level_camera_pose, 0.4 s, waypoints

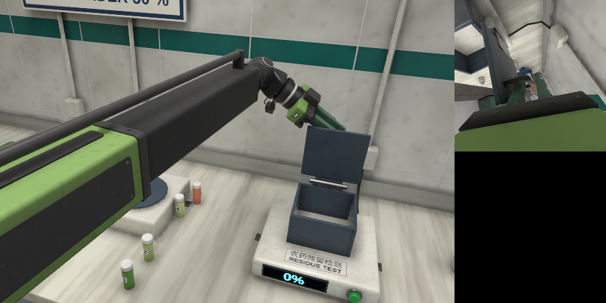R 297 367 808, 82 55 -13, 31 -24 92, 25. Camera 651, 1 47 88, 100 -3 0
R574592452582555487531476592025

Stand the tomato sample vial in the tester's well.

R572584451588544483530475592025
